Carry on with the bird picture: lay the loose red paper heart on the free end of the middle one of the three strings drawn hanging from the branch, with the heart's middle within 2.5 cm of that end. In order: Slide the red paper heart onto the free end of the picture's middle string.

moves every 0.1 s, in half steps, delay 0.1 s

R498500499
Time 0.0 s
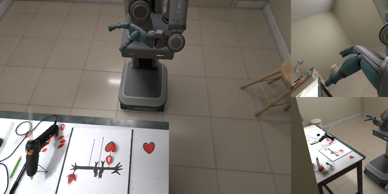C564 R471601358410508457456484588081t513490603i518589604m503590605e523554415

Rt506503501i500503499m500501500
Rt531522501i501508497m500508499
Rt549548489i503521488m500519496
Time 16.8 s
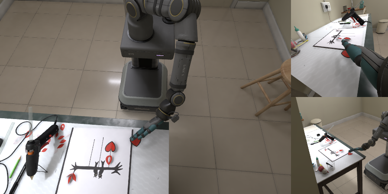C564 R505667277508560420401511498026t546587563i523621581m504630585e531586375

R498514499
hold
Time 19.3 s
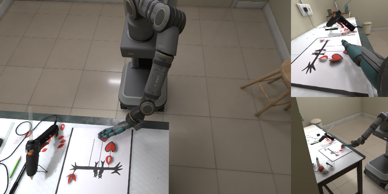C564 R468668274488560421403510522027t546587563i523621581m502632580e518590364

Rm497496506
hold
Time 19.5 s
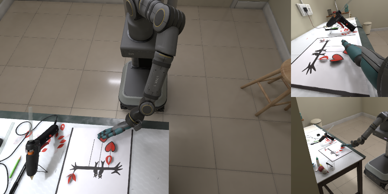C564 R467668274488560421403510522027t546587563i523621581m502632581e518590364

Rm497494507
Rm497494508
Rm497493508
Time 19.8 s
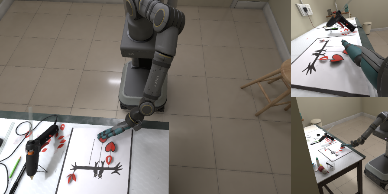C564 R467668274488560421403510522027t546587563i523621581m503632582e518590364

R499498497m497492509
R499492497
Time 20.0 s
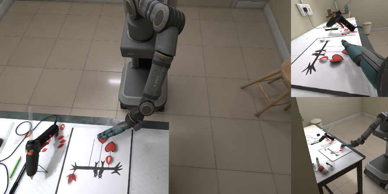C564 R467668274488560421403510522026t546587563i523621581m504631584e518590364

R501482498m496493507
R500470500
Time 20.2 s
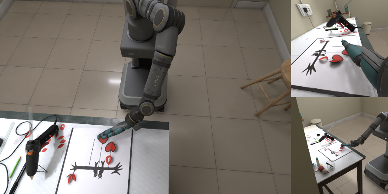C564 R467667274489560421403510522024t546587563i523621581m503627588e518589364

R502452508
R504434518498500499500m501502498
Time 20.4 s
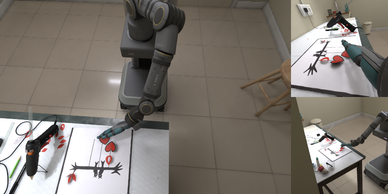C564 R468665274489560420403511521023t546587563i523621581m500624591e517586365

R509418537m503505496
R513414551m503505495
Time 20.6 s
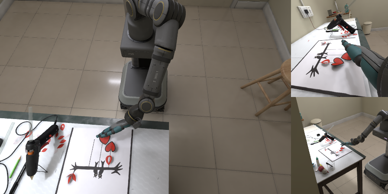C564 R468659276489559420403511521023t546587563i523621581m501625590e518580368

R517422561
R515436560
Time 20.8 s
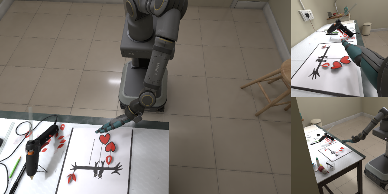C564 R470650281489559420403511521025t546587563i523621581m503628586e519574374

R513456551
R508472536
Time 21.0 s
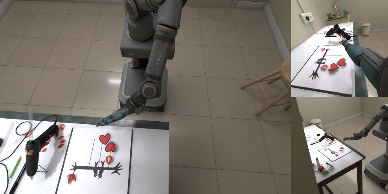C564 R471646286490559420403511521025t546587563i523621581m503629586e519569378

R506486519
hold
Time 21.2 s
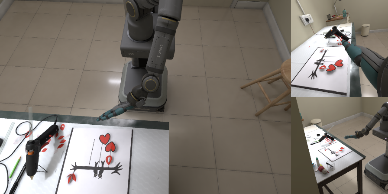C564 R472644288489559420403511521025t546587563i523621581m503629586e519567380

hold
hold
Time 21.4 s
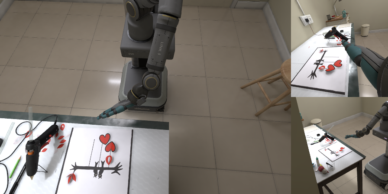C564 R472644289489559420403511521025t546587563i523621581m503629586e519566381

R498500499
hold
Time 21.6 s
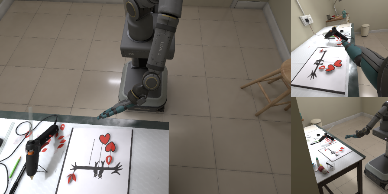C564 R472644289489559420403511521025t546587563i523621581m503629586e519566381

hold
hold
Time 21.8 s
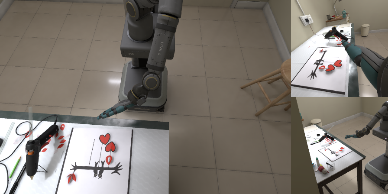C564 R472644289489559420403511521025t546587563i523621581m503629586e519566381

hold
hold
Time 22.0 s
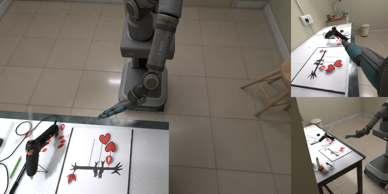C564 R472644289489559420403511521025t546587563i523621581m503629586e519566381

hold
hold
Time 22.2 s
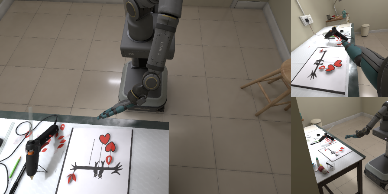C564 R472644289489559420403511521025t546587563i523621581m503629586e519566381

done
